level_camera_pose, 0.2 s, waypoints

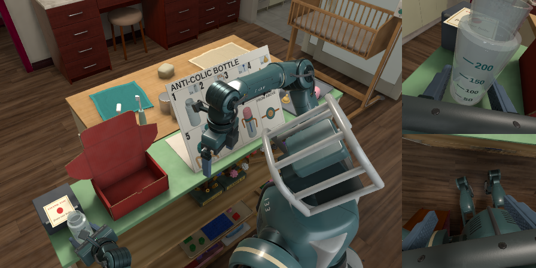R 49 641 577, 0 100 0, 55 0 83, 110. L -374 905 498, -71 38 59, 64 -1 77, 57. Base. Camera 928, 0 69 72, 100 0 0
R512660394500600500555500583110 L407726374429538559564499577057 B500500500

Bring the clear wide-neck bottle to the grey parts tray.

L407726374428539558563500578042
